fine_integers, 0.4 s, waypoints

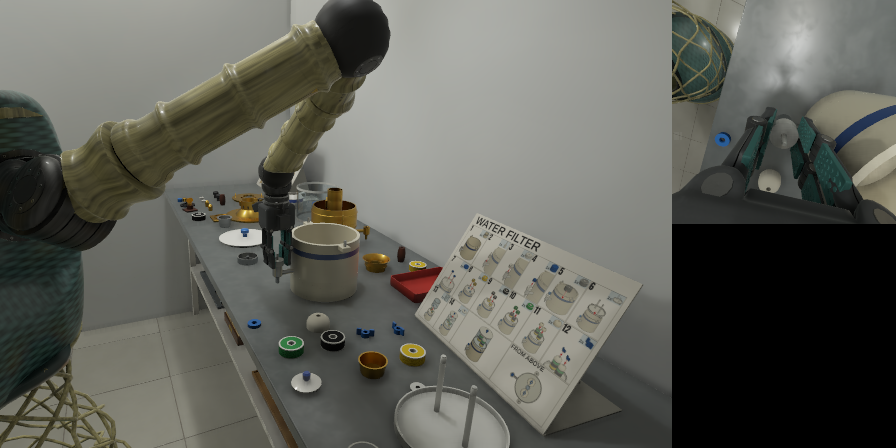R 547 -320 116, 0 0 -100, 85 -52 1, 31. Base. Camera -362 -891 557, 87 39 -31, 42 -91 4
54708,-32031,11556,27382,15283,37,3080,0,0,0

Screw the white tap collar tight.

54629,-32038,11372,29627,10280,31,0,-1,0,6
